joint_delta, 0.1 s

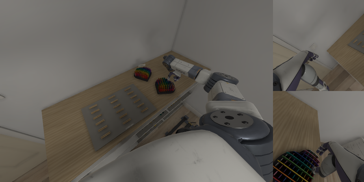R joints 50 62 -57 74 44 -96 115, 515 -584 122, 2 7 -100, -29 -96 -8, 49, tips 15 16 125, 23 80 126, 6 79 126, -10 40 66, -21 38 61. L joints -51 79 97 111 93 -99 10, 357 513 489, 0 0 -100, -100 0 0, 96, tips 15 12 123, 21 -106 124, 4 -106 125, -13 -107 122, -28 -104 102. Torso joints 830. Base. Head -26 50. Camera 119 -34 687, 57 -28 -77, -44 -90 0

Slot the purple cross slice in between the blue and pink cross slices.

R516505511549506447516547t500473499i501525499m500526500r499500501l500501499 B500500500 E500500
